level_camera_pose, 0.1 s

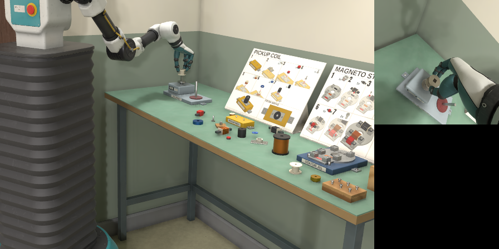R -10 433 2366, -1 100 4, 71 -2 70, 31, tips 16 23 124, 24 70 125, 7 70 125, -10 43 56, -22 41 51. Base. Camera 569, 1 29 96, 100 -3 0
R497608841499600504571498570031t500500500i500500500m500500500r500500500l500500500 B500500500

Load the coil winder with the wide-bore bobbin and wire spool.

R497608842499600504571498570017t501510498i499495499m500495498l501500500
